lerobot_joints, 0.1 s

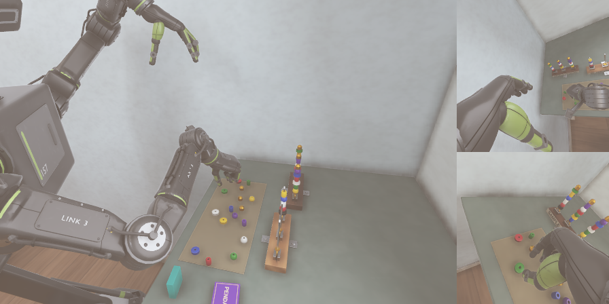R joints 55 6 -59 86 27 -80 56, 540 79 52, -3 17 -99, 99 17 0, 13, tips 15 27 125, 15 67 125, 6 44 75, -10 40 66, -21 39 59. L joints 137 39 -89 101 -81 96 -118, 425 143 438, 0 0 -100, -100 0 0, 96, tips 15 12 123, 21 -106 124, 4 -106 125, -13 -107 122, -28 -104 102. Torso joints 372. Base. Camera 393 -632 544, 19 86 -47, 97 -24 -4
{"right_j1.pos": 55.5, "right_j2.pos": 5.6, "right_j3.pos": -59.4, "right_j4.pos": 86.2, "right_j5.pos": 26.8, "right_j6.pos": -80.0, "right_j7.pos": 55.7, "right_grip.pos": 14, "right_thumb_x.pos": 14.8, "right_thumb_y.pos": 26.9, "right_thumb_z.pos": 124.6, "right_index_x.pos": 15.4, "right_index_y.pos": 66.8, "right_index_z.pos": 125.1, "right_middle_x.pos": 5.8, "right_middle_y.pos": 43.8, "right_middle_z.pos": 74.6, "right_ring_x.pos": -9.6, "right_ring_y.pos": 39.9, "right_ring_z.pos": 66.0, "right_little_x.pos": -20.9, "right_little_y.pos": 39.2, "right_little_z.pos": 59.2, "left_j1.pos": 137.1, "left_j2.pos": 39.4, "left_j3.pos": -89.1, "left_j4.pos": 101.3, "left_j5.pos": -80.9, "left_j6.pos": 95.6, "left_j7.pos": -117.5, "left_grip.pos": 100, "left_thumb_x.pos": 15.0, "left_thumb_y.pos": 12.0, "left_thumb_z.pos": 123.1, "left_index_x.pos": 21.1, "left_index_y.pos": -105.6, "left_index_z.pos": 124.2, "left_middle_x.pos": 4.0, "left_middle_y.pos": -106.2, "left_middle_z.pos": 125.3, "left_ring_x.pos": -12.6, "left_ring_y.pos": -106.9, "left_ring_z.pos": 121.5, "left_little_x.pos": -28.2, "left_little_y.pos": -104.4, "left_little_z.pos": 102.2, "t1.pos": 372.2, "forward.pos": 0.0, "left.pos": 0.0, "turn_left.pos": 0.0}

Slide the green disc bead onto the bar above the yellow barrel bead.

{"right_j1.pos": 54.7, "right_j2.pos": 4.6, "right_j3.pos": -60.1, "right_j4.pos": 85.7, "right_j5.pos": 25.6, "right_j6.pos": -79.6, "right_j7.pos": 56.5, "right_grip.pos": 14, "right_thumb_x.pos": 14.9, "right_thumb_y.pos": 26.9, "right_thumb_z.pos": 124.6, "right_index_x.pos": 15.2, "right_index_y.pos": 67.2, "right_index_z.pos": 125.1, "right_middle_x.pos": 5.7, "right_middle_y.pos": 43.7, "right_middle_z.pos": 74.6, "right_ring_x.pos": -9.6, "right_ring_y.pos": 39.9, "right_ring_z.pos": 66.1, "right_little_x.pos": -21.4, "right_little_y.pos": 39.3, "right_little_z.pos": 58.6, "left_j1.pos": 137.1, "left_j2.pos": 39.3, "left_j3.pos": -89.1, "left_j4.pos": 101.2, "left_j5.pos": -80.9, "left_j6.pos": 95.6, "left_j7.pos": -117.5, "left_grip.pos": 100, "left_thumb_x.pos": 15.0, "left_thumb_y.pos": 11.9, "left_thumb_z.pos": 123.1, "left_index_x.pos": 21.1, "left_index_y.pos": -105.6, "left_index_z.pos": 124.2, "left_middle_x.pos": 4.0, "left_middle_y.pos": -106.2, "left_middle_z.pos": 125.3, "left_ring_x.pos": -12.6, "left_ring_y.pos": -106.9, "left_ring_z.pos": 121.5, "left_little_x.pos": -28.2, "left_little_y.pos": -104.3, "left_little_z.pos": 102.2, "t1.pos": 372.3, "forward.pos": 0.0, "left.pos": 0.0, "turn_left.pos": 0.0}
